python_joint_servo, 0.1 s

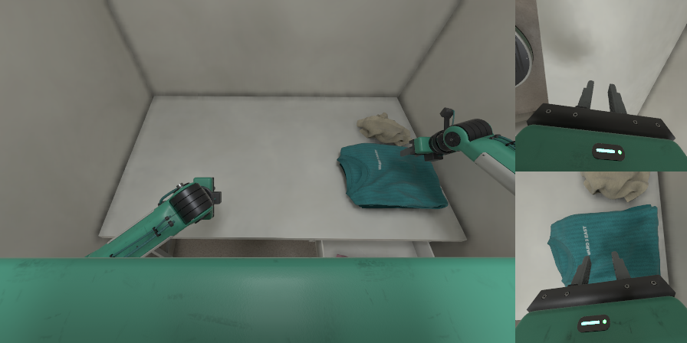R joints 22 66 -33 91 61 -58 17, 597 -541 1016, 41 1 -91, 0 -100 -1, 40. L joints 10 32 -47 130 3 -93 145, 439 144 1010, 52 1 -85, 85 0 52, 28. Torso joints 861. Base. Head 0 57. Camera 125 -2 1638, 54 0 -84, 0 -100 0
right.servo_j([0.381, 1.157, -0.577, 1.595, 1.067, -1.011, 0.290])
right.gripper.move(0.040)
left.servo_j([0.167, 0.550, -0.826, 2.273, 0.047, -1.617, 2.529])
left.gripper.move(0.028)
torso.move(0.861)
base.move(0.000, 0.000, 0.000)
head.move(-0.001, 1.000)

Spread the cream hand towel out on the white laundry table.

right.servo_j([0.376, 1.162, -0.575, 1.601, 1.068, -1.007, 0.294])
left.servo_j([0.165, 0.551, -0.827, 2.278, 0.043, -1.619, 2.531])
base.move(0.052, 0.000, 0.002)
head.move(-0.003, 1.000)
